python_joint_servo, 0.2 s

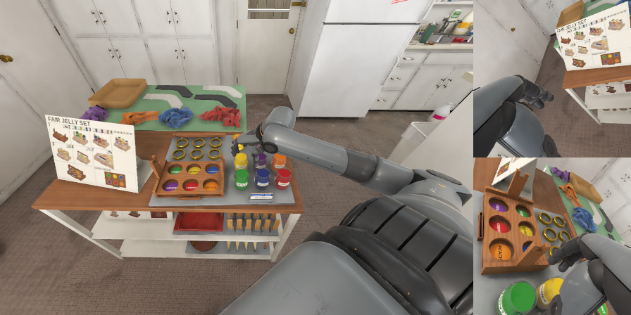R joints -12 68 1 129 56 -60 18, 485 -343 203, -1 0 -100, 96 27 -1, 77, tips 17 0 124, 28 94 125, 6 94 125, -13 40 67. L joints -3 65 43 133 77 -103 25, 416 421 445, 0 0 -100, -100 0 0, 96, tips 17 13 122, 29 -106 123, 6 -107 125, -18 -107 121. Torso joints 737. Base. Head -35 46. Camera 116 -46 692, 57 -40 -72, -57 -82 0
right.servo_j([-0.214, 1.181, 0.022, 2.251, 0.971, -1.050, 0.317])
right.gripper.move(0.077)
right.move_thumb(0.017, 0.000, 0.124)
right.move_index(0.028, 0.094, 0.125)
right.move_middle(0.006, 0.094, 0.125)
right.move_ring(-0.013, 0.040, 0.067)
left.servo_j([-0.047, 1.140, 0.754, 2.326, 1.347, -1.801, 0.431])
left.gripper.move(0.096)
left.move_thumb(0.017, 0.013, 0.122)
left.move_index(0.029, -0.106, 0.123)
left.move_middle(0.006, -0.107, 0.125)
left.move_ring(-0.018, -0.107, 0.121)
torso.move(0.737)
base.move(0.000, 0.000, 0.000)
head.move(-0.606, 0.804)

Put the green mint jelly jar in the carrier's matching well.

right.servo_j([-0.218, 1.171, 0.003, 2.244, 0.948, -1.035, 0.316])
right.move_thumb(0.017, 0.000, 0.123)
right.move_index(0.028, 0.093, 0.125)
head.move(-0.605, 0.803)
